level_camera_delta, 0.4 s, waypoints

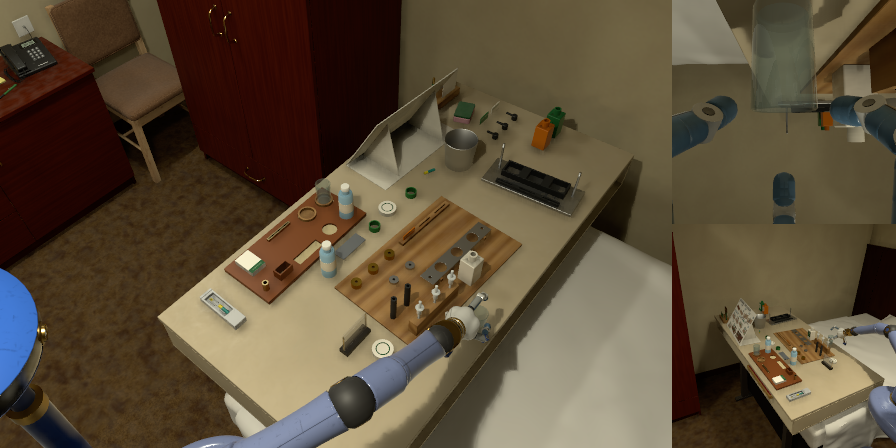R 311 1358 888, 54 53 65, -49 -44 76, 72, tips 0 -44 147, 38 22 146, -38 22 146. Base. Camera 2332, -4 74 67, 100 5 0

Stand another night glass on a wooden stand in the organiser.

R514517517500500499501t500500500i501500500m500500500 B500500500
